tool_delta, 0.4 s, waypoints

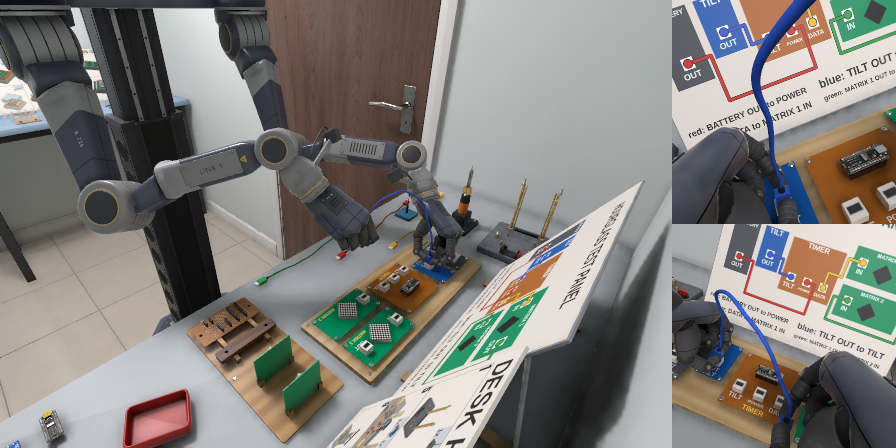R 51 389 564, 27 92 28, 73 0 -68, 0, tips 19 35 107, 19 53 108, 6 45 63, -10 44 56, -22 42 50. L 206 465 590, -20 93 -32, -73 8 68, 0, tips 20 -35 106, 19 -53 108, 7 -45 63, -10 -43 56, -22 -42 51. Base. Camera 491, 1 53 85, 100 -1 0

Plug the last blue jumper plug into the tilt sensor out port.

R500501500t501519488i505481484m500500500r500499500l501500500 L496501506494520510500t500480488i504518486m500501501r500500500l500500500 B500500500
